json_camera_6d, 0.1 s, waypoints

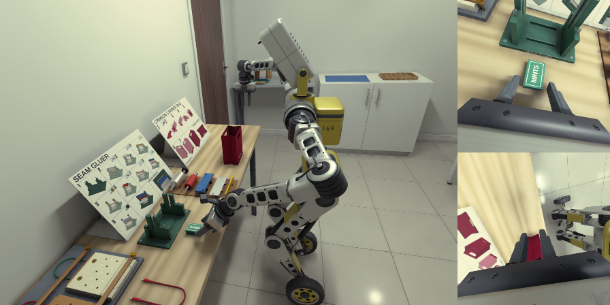R 99 -277 1447, 8 88 48, 96 6 -27, 24. L -100 273 931, -62 59 52, 25 -48 84, 57. Base. Camera 707, -7 -88 -48
{"right": {"position": [0.099, -0.277, 1.447], "rotation": [0.269, -0.477, 0.837, 0.960, 0.064, -0.272], "gripper": 0.024}, "left": {"position": [-0.100, 0.273, 0.931], "rotation": [-0.744, -0.651, -0.150, 0.253, -0.482, 0.839], "gripper": 0.057}, "base": [0.000, 0.000, 0.000]}

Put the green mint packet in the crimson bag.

{"right": {"position": [0.099, -0.277, 1.447], "rotation": [0.272, -0.474, 0.837, 0.959, 0.062, -0.276], "gripper": 0.024}, "left": {"position": [-0.103, 0.279, 0.935], "rotation": [-0.744, -0.651, -0.150, 0.252, -0.482, 0.839], "gripper": 0.057}, "base": [0.000, 0.000, -0.001]}
